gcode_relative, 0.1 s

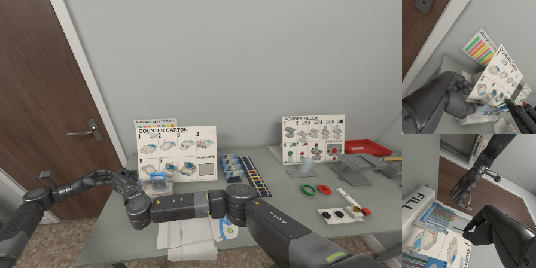R 532 205 984, 97 -12 -20, 14 98 11, 0, tips 15 39 125, 17 52 126, 7 44 69, -10 41 61, -21 40 55. L 566 317 931, -7 -98 -18, -99 5 14, 30, tips 15 -24 125, 21 -69 126, 4 -69 125, -12 -70 122, -27 -72 109. Base. Camera 90 -13 1439, 83 -15 -54, -18 -98 1

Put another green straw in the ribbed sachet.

T1 G91 G1 X-0.2 Y-0.8 Z-0.1
T2 G91 G1 X0.0 Y0.0 Z0.0 A0.0 B0.0 C0.0 S29.4
